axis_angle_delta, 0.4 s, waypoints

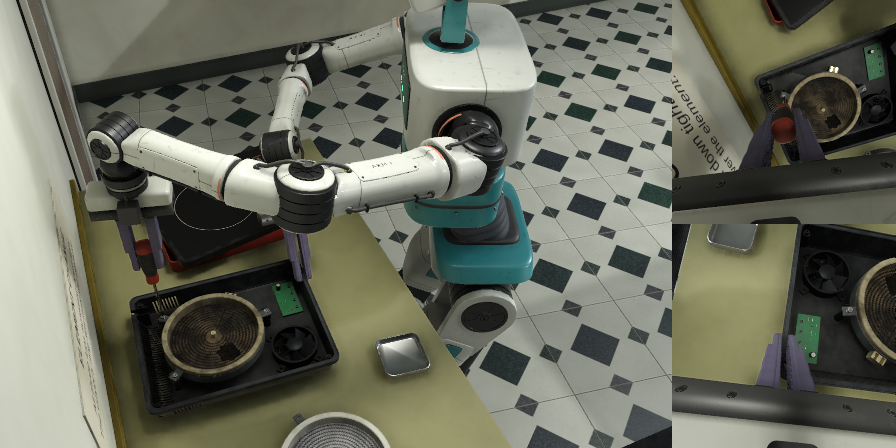R 337 187 56, -18 47 -87, 93 36 0, 8. L 594 306 206, 0 0 -100, -99 -17 0, 27. Base. Camera 248 1107 1035, 2 -74 -68, -100 -3 0

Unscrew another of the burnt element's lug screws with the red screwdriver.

right position: -0.2 -0.1 0.0; rotation: -0.40 0.41 0.82 0.9; gripper: 0.5
left position: -0.1 -0.1 0.0; rotation: 0.00 0.00 -1.00 49.5; gripper: 0.0
base: 0.0 0.0 0.0
